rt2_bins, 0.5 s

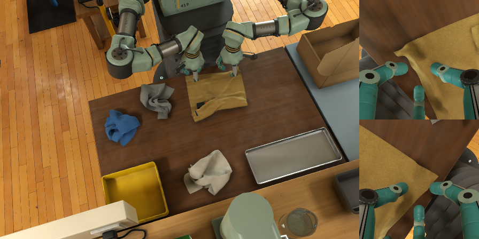R 327 -77 836, 0 0 -100, -100 7 0, 39, tips 0 -28 147, 24 14 147, -24 14 146. L 353 82 836, 0 0 -100, 100 -3 0, 40, tips 0 28 147, 24 -14 147, -24 -14 147. Base. Camera 1037 -252 1953, -42 5 -91, 27 96 -7

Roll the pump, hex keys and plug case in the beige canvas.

0 126 130 115 128 128 117 184 128 128 128 128 128 128 128 128 128 128 131 115 128 129 122 182 128 128 128 128 128 128 128 128 128 128 128 128
